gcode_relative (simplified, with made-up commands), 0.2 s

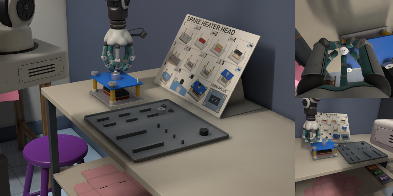R 620 262 95, 0 0 -100, -98 -22 0, 34, tips 0 -25 147, 24 -8 147, 15 21 147, -15 20 147, -24 -8 146. Base. Camera -484 -1125 645, 63 69 -36, 74 -67 1

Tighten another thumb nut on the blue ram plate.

G91 G1 X0.4 Y0.2 Z-0.2 A-0.1 B0.0 C-1.0 S29.9
M100 (thumb) 0.0 2.7 0.0
M100 (index) -3.4 1.4 0.0
M100 (middle) -1.6 -2.7 0.5
M100 (ring) 1.3 -2.6 0.1
M100 (little) 2.6 0.6 0.0
